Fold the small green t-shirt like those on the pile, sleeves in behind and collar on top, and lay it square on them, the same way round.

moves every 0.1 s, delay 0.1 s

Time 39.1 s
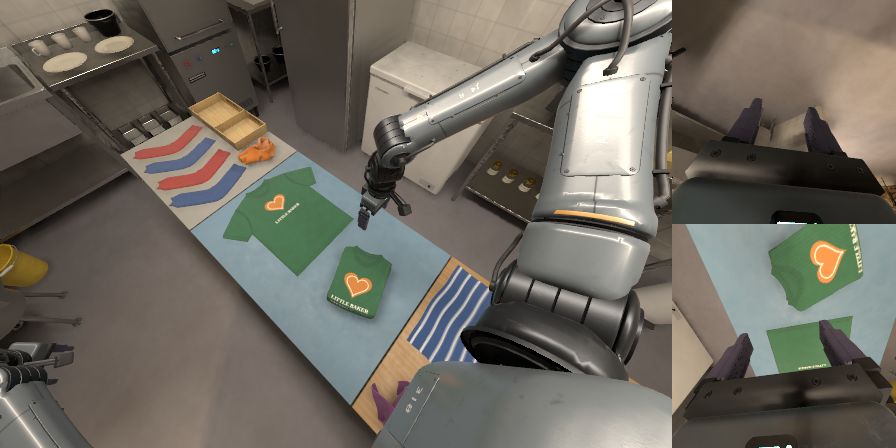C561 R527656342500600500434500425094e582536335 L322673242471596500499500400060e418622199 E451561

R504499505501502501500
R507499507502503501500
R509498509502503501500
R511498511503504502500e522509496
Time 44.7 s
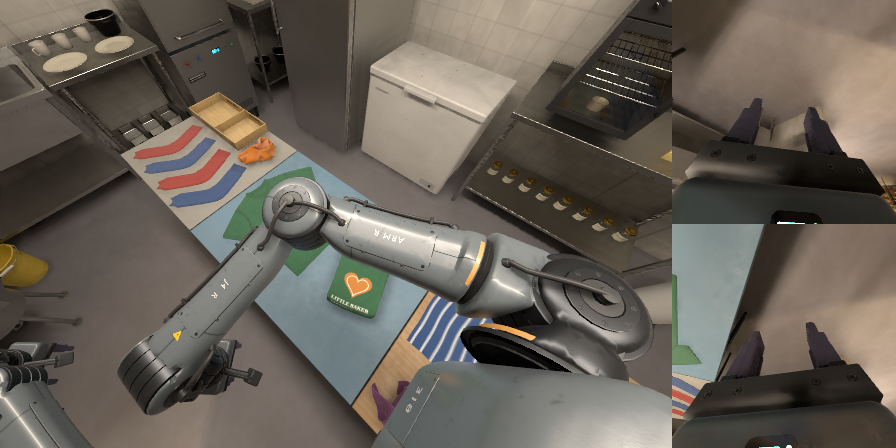C561 R433671243489599500496500400060e485580297 L322673242471596500499500400060e418622199 E451561

hold
hold
R501500500 B502499494
B507498483
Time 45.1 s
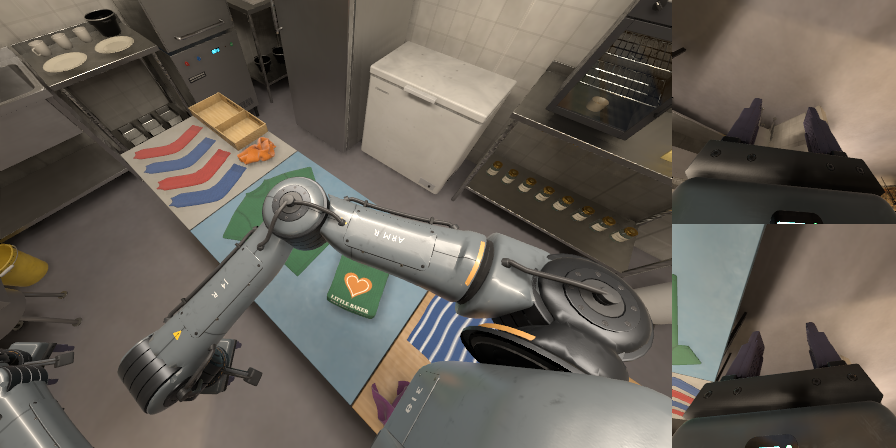C561 R433671244489599500496500400060e485580297 L322673242471596500499500400060e418622199 E451561

B512496470
B516494459
B520493449
B523492441
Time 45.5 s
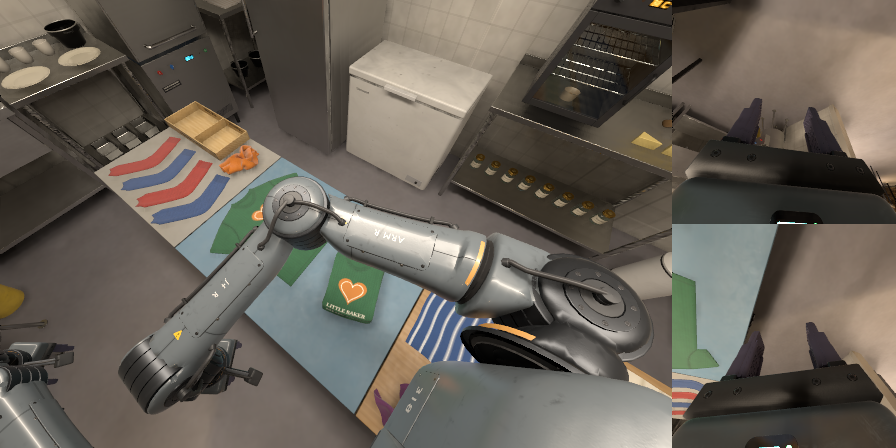C561 R433671243489599500496500400060e484580295 L322673242471596500499500400060e418622196 E451561

B525491434
B527490429
B528489426
B528489426
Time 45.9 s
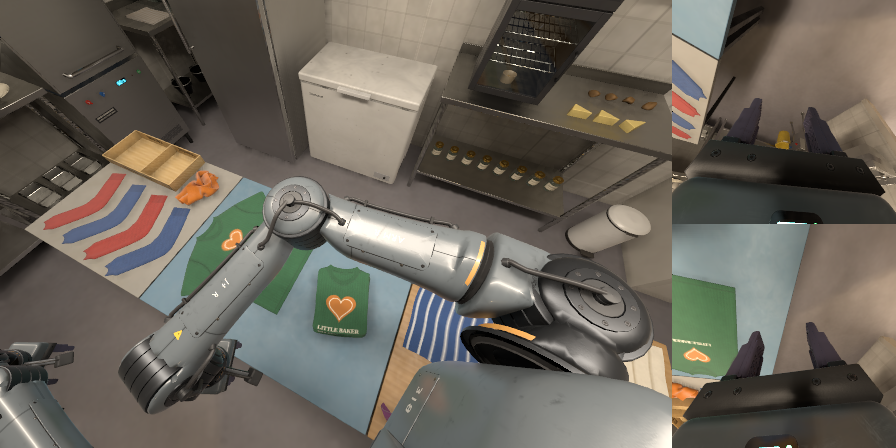C561 R433671244489599500496500400060e483580294 L322673242471596500499500400060e419622194 E451561

B528489427
B527490430
B525490435
B522491442
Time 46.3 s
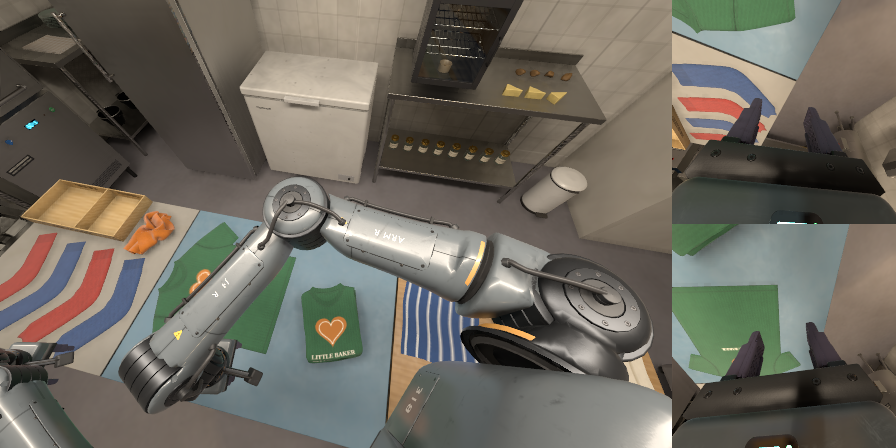C561 R433671244489599500496500400060e484580294 L322673242471596500499500400060e419622195 E451561

B518493451
B514495461
B510497473
B506499484
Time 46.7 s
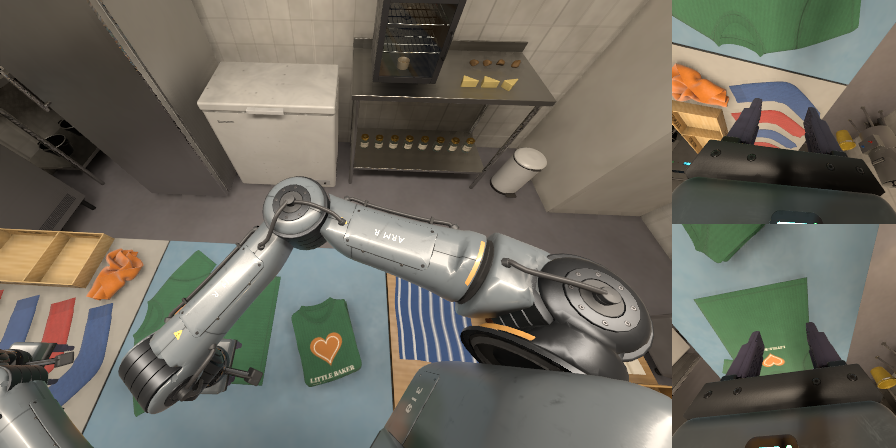C561 R433671244489599500496500400060e485580297 L322673242471596500499500400060e418622199 E451561

hold
hold
hold
hold
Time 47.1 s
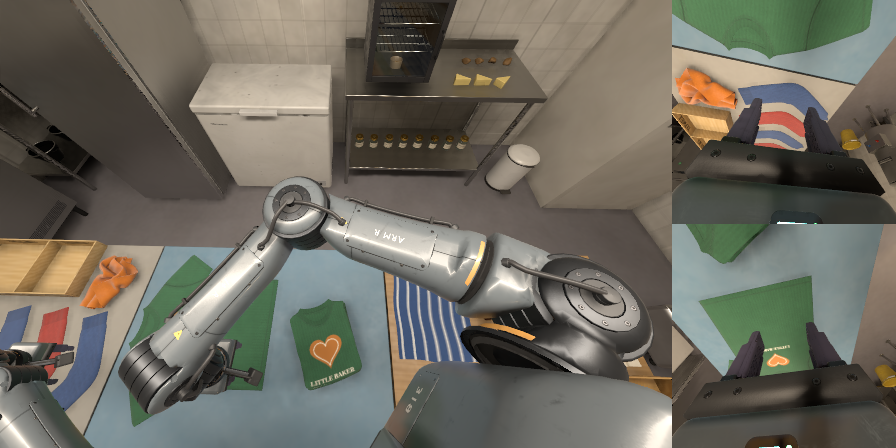C561 R433671243489599500496500400060e485580297 L322673241471596500499500400060e418622199 E451561

hold
hold
hold
E505500
E522500
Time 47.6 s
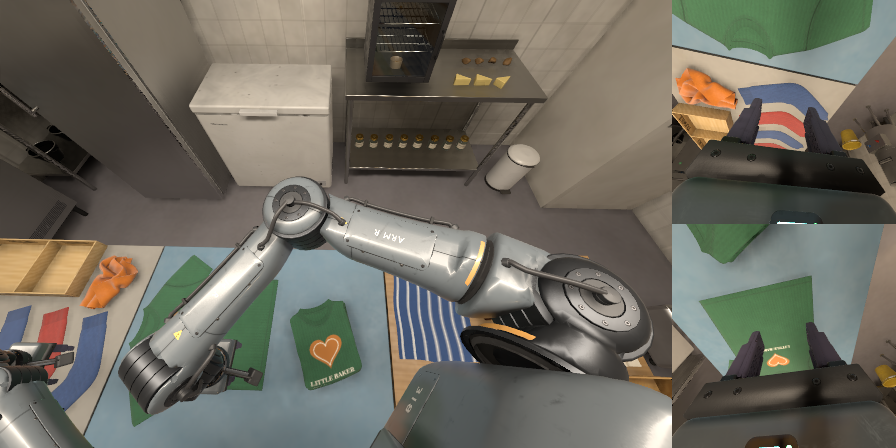C561 R433671244489599500496500400060e485580297 L322673242471596500499500400060e418622199 E451561

E551499
E584499
E613499
E633499
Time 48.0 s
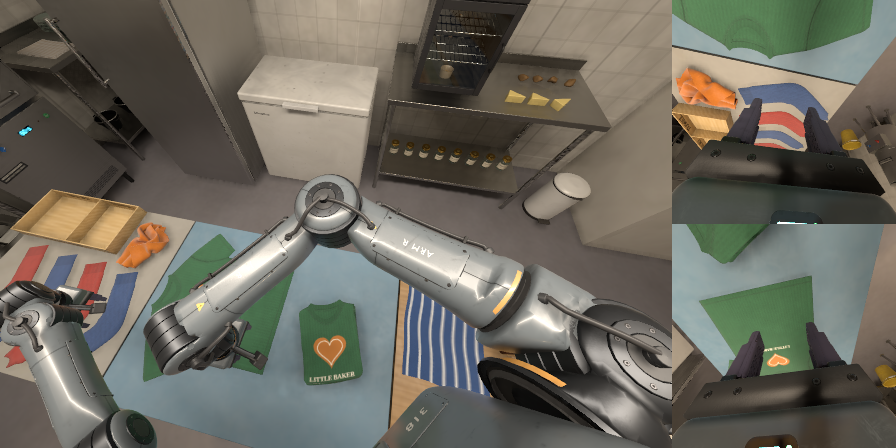C561 R437671259490599503472500404060e500580298 L329673284472596507475500403060e411622220 E466561

E642498
E639498
E624498
E598499
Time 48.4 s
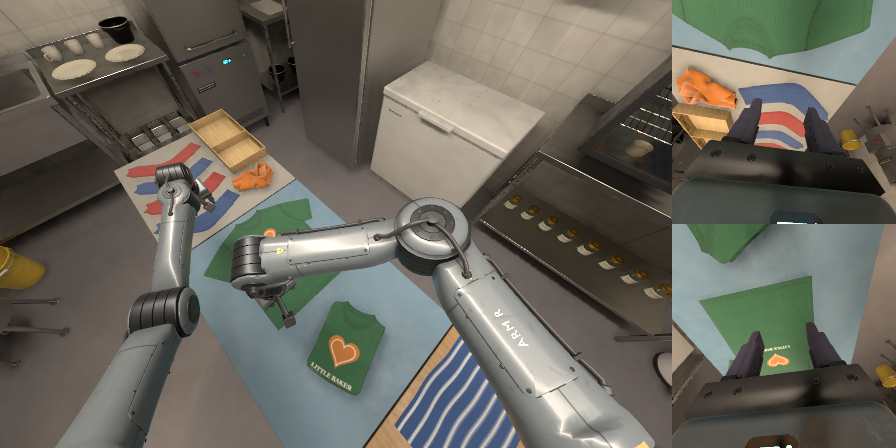C560 R463671290493599508422500437060e537581286 L388674372481596522424500435060e418622272 E501560

E565499
hold
hold
hold
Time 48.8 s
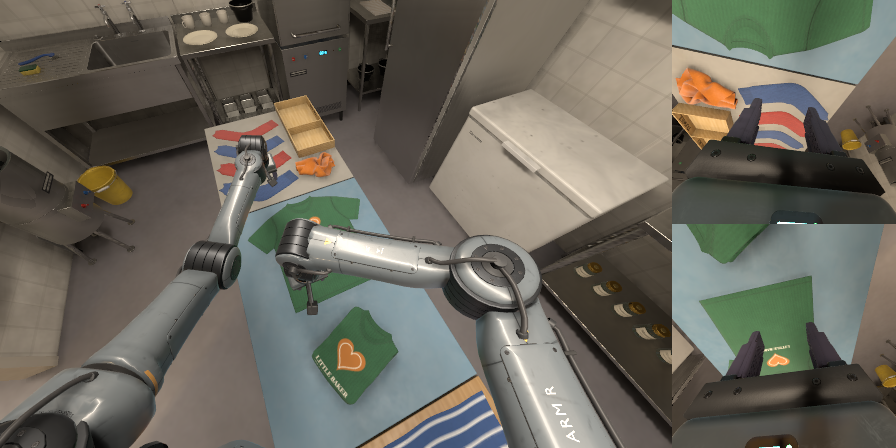C560 R480671297496599510408500462060e549581273 L431674398488596527409500459060e432622293 E517560

hold
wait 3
R500502500 L500502500
R500506500e500506500 L500506500e500506500
R500512500e500513500 L500512500e500514500
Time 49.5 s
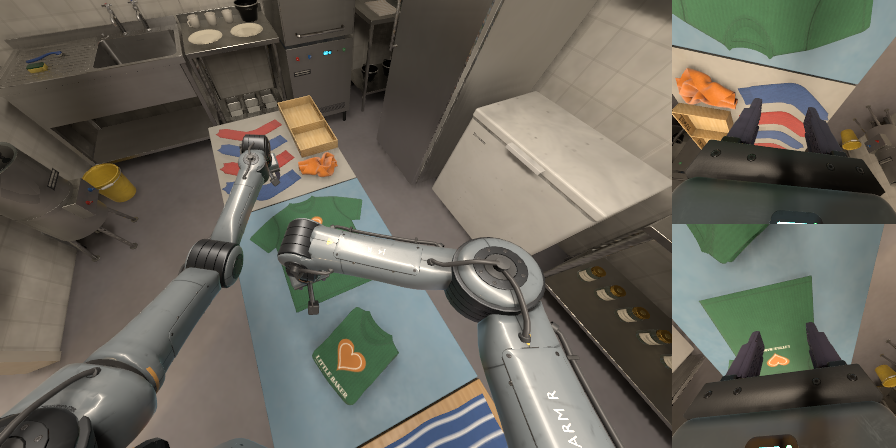C560 R480671298496599510407500462060e550581272 L433674398488596527408500460060e433622294 E517560

R500518500e500519500 L500518499e500520500
R500522500e500521500 L500522500e500520500
R500526500e499524500 L500527500e500520500
R500524500e500522500 L500524500e500520500
